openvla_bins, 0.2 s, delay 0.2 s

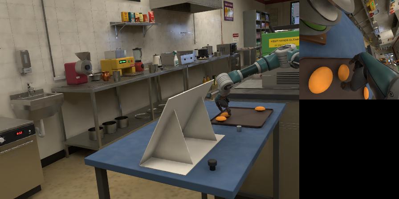R 425 68 1506, 45 85 28, -27 -16 95, 44, tips 15 6 124, 15 87 126, 7 44 74, -10 41 66, -21 39 60. Base. Camera 440, -9 -98 -20

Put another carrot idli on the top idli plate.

128 129 128 128 128 128 117 128 128 128 128 128 128 128 128 128 128 128 128 128 128 128 128 128 128
